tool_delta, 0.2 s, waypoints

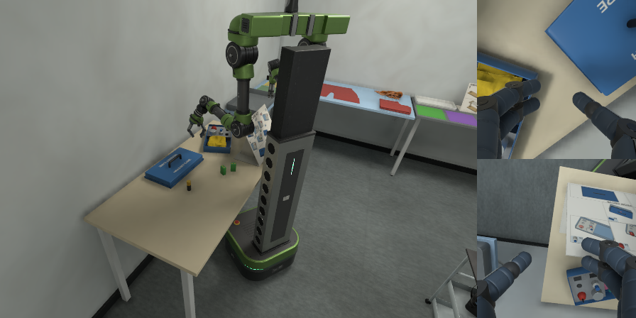R 278 674 1872, 0 100 0, -19 0 -98, 57, tips 0 -37 145, 12 36 146, -12 36 147. L -227 859 1537, 0 100 1, -97 0 -25, 36, tips 0 27 145, 12 -26 147, -12 -26 146. Base. Camera 1014, 3 56 83, 100 -6 0

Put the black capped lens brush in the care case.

R500500500500500500501t500500500i500500500m500500500 L540528499499501478501t500500500i500500500m500500500 B500500500
